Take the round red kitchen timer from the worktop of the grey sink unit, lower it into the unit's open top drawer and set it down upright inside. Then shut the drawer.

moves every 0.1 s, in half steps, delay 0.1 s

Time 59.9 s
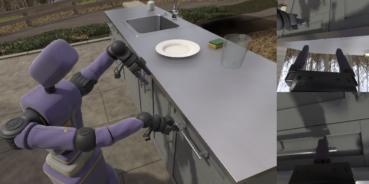C537 R535651383577560522472500596000e447617348 L506607419563576487520500598068e460595472

hold
R492496498501500498540
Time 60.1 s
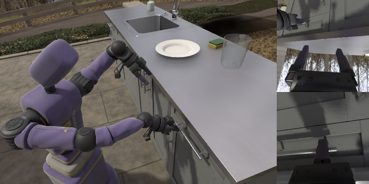C537 R535651383577560522472500596000e447617348 L506607419563576487519500598068e460595472

R477494493501500498540
R454490486500500500540
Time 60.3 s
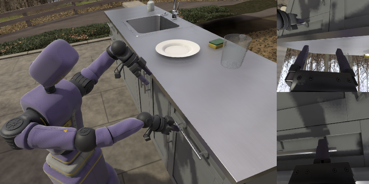C537 R535651383577560523472500596000e447617347 L506607419563576487519500598068e460595472

R431488478500500500540
R416488473500500500540
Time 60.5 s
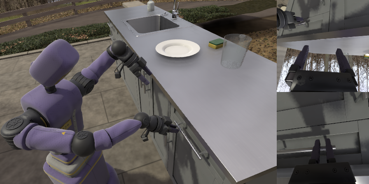C537 R529650381577559522472500596028e445614336 L506607419563576487519500598068e460595472

R414488473500500500533
R421490477 L498498501
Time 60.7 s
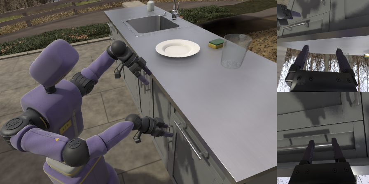C537 R522649378577559522472500596049e443613331 L506607419563576487520500598068e460595472

R441492483
R462494489
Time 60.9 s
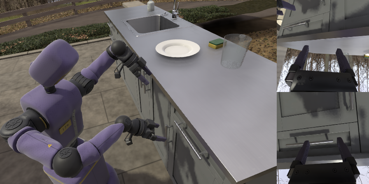C537 R512647375578559522472500596068e438613322 L506607419563576487520500598068e460596473

R479498494
hold
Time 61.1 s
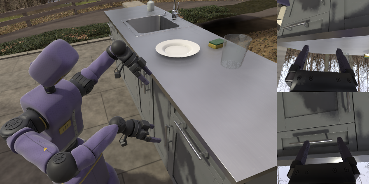C537 R509647375578559522472500596068e437612321 L506607419563576487520500598068e460596473

hold
hold
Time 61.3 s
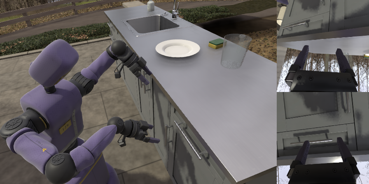C537 R509647374577559522472500596068e437612320 L506607419563576487519500598068e460596473

hold
hold
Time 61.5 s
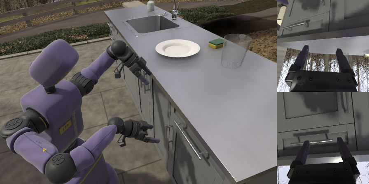C537 R509647374577559522472500596068e437612320 L506607419563576487519500598068e460596473

hold
hold
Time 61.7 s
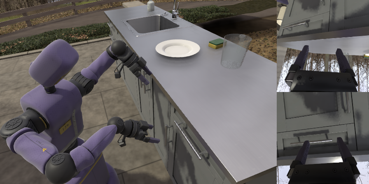C537 R508647374577559522472500596068e437612320 L506607419563576487519500598068e460596473

hold
hold
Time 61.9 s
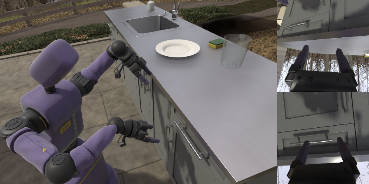C537 R508647374577559522472500596068e437612320 L506607419563576487519500598068e460596473

hold
hold
hold
hold
hold
hold
hold
R496498499
done
